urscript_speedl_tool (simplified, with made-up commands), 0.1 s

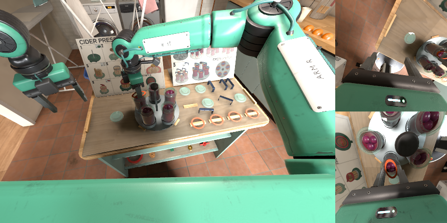R -130 395 404, 0 100 0, 37 0 -93, 34. L -327 313 272, 0 100 0, 85 0 52, 82. Camera 539, 0 80 60, 100 0 0

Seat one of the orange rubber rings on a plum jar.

right: speedl(in_tool([0.001, -0.002, -0.003, 0.00, 0.00, 0.00]), a=5)
right: rq_move(108)
left: speedl(in_tool([0.000, 0.000, 0.000, 0.00, 0.00, 0.00]), a=5)
left: rq_move(64)
